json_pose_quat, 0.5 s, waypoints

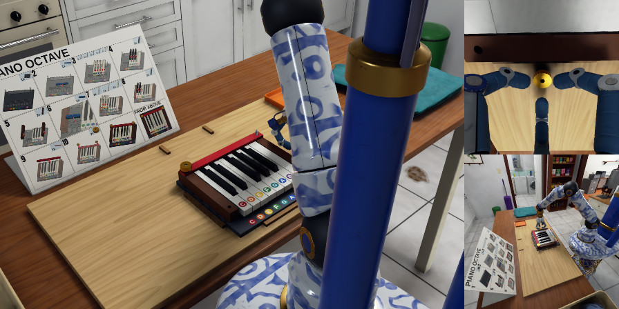R 419 -309 44, 0 0 -100, 86 -52 0, 33, tips 0 -24 133, 21 13 133, -21 13 133. Base. Camera -242 447 765, 62 -51 -59, -65 -76 -2
{"arm": {"position": [0.419, -0.309, 0.044], "rotation": [0.001, 0.871, 0.491, -0.001], "gripper": 0.033, "thumb": [0.000, -0.024, 0.133], "index": [0.021, 0.013, 0.133], "middle": [-0.021, 0.013, 0.133]}, "base": [0.000, 0.000, 0.000]}

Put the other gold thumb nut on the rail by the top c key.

{"arm": {"position": [0.420, -0.311, 0.020], "rotation": [-0.001, 0.870, 0.494, 0.001]}}
